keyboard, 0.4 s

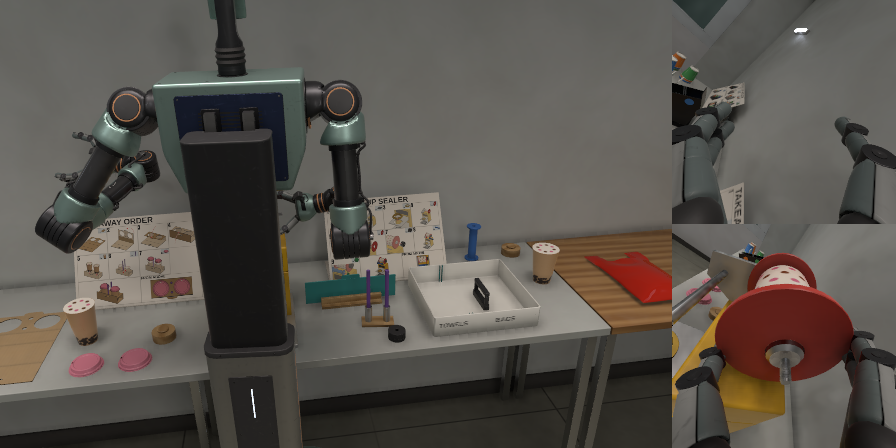R -222 671 1542, -96 25 10, -9 -64 76, 122, tips 0 -69 146, 12 71 147, -12 70 147. L -779 458 1517, -98 -10 19, 20 -72 66, 115, tips 0 67 145, 12 -65 147, -12 -65 147. Base. Camera 1760, -1 42 91, 100 3 0

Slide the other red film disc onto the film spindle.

R> d1 z4 thumb 0 -33 -4 index 0 23 -6 middle 0 32 -5
